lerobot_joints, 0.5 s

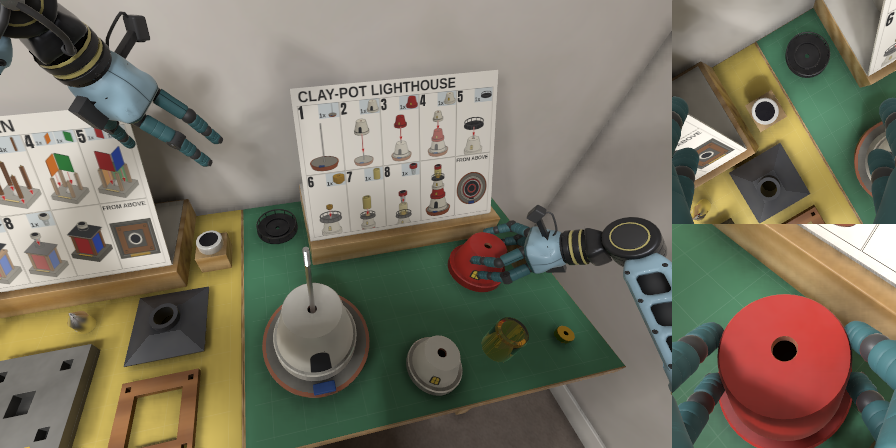R joints 4 42 7 92 85 -75 29, 512 -324 820, 44 63 -64, 82 -57 0, 71, tips 19 -44 131, 19 44 131, -19 49 131, -19 -47 131. L joints 80 50 -47 103 -102 103 -66, 532 228 1083, 39 -15 -91, -36 -93 0, 112, tips 19 66 131, 19 -66 131, -19 -66 131, -19 66 131. Torso joints 635. Base. Camera 132 -3 1334, 67 -2 -74, -3 -100 0
{"right_j1.pos": 4.3, "right_j2.pos": 42.1, "right_j3.pos": 7.5, "right_j4.pos": 92.4, "right_j5.pos": 84.7, "right_j6.pos": -74.9, "right_j7.pos": 29.3, "right_grip.pos": 64, "right_thumb_x.pos": 18.6, "right_thumb_y.pos": -43.6, "right_thumb_z.pos": 131.1, "right_index_x.pos": 18.6, "right_index_y.pos": 43.6, "right_index_z.pos": 131.1, "right_middle_x.pos": -18.6, "right_middle_y.pos": 49.0, "right_middle_z.pos": 130.9, "right_ring_x.pos": -18.6, "right_ring_y.pos": -47.1, "right_ring_z.pos": 130.9, "left_j1.pos": 79.6, "left_j2.pos": 50.2, "left_j3.pos": -47.2, "left_j4.pos": 102.7, "left_j5.pos": -101.5, "left_j6.pos": 102.9, "left_j7.pos": -65.8, "left_grip.pos": 100, "left_thumb_x.pos": 18.8, "left_thumb_y.pos": 65.9, "left_thumb_z.pos": 131.3, "left_index_x.pos": 18.6, "left_index_y.pos": -66.0, "left_index_z.pos": 130.9, "left_middle_x.pos": -18.6, "left_middle_y.pos": -66.2, "left_middle_z.pos": 130.7, "left_ring_x.pos": -18.6, "left_ring_y.pos": 66.0, "left_ring_z.pos": 131.0, "t1.pos": 634.8, "forward.pos": 0.0, "left.pos": 0.0, "turn_left.pos": 0.0}

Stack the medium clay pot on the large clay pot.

{"right_j1.pos": 5.8, "right_j2.pos": 44.8, "right_j3.pos": 9.0, "right_j4.pos": 97.9, "right_j5.pos": 86.4, "right_j6.pos": -78.4, "right_j7.pos": 35.1, "right_grip.pos": 46, "right_thumb_x.pos": 18.6, "right_thumb_y.pos": -16.6, "right_thumb_z.pos": 127.1, "right_index_x.pos": 18.6, "right_index_y.pos": 0.6, "right_index_z.pos": 121.2, "right_middle_x.pos": -18.6, "right_middle_y.pos": 1.0, "right_middle_z.pos": 120.9, "right_ring_x.pos": -18.6, "right_ring_y.pos": -1.1, "right_ring_z.pos": 120.9, "left_j1.pos": 79.6, "left_j2.pos": 50.3, "left_j3.pos": -47.2, "left_j4.pos": 102.9, "left_j5.pos": -101.5, "left_j6.pos": 102.9, "left_j7.pos": -65.8, "left_grip.pos": 100, "left_thumb_x.pos": 18.7, "left_thumb_y.pos": 65.3, "left_thumb_z.pos": 131.1, "left_index_x.pos": 18.6, "left_index_y.pos": -66.0, "left_index_z.pos": 131.2, "left_middle_x.pos": -18.6, "left_middle_y.pos": -66.7, "left_middle_z.pos": 130.6, "left_ring_x.pos": -18.6, "left_ring_y.pos": 66.3, "left_ring_z.pos": 131.0, "t1.pos": 634.9, "forward.pos": -0.1, "left.pos": -0.2, "turn_left.pos": 0.0}
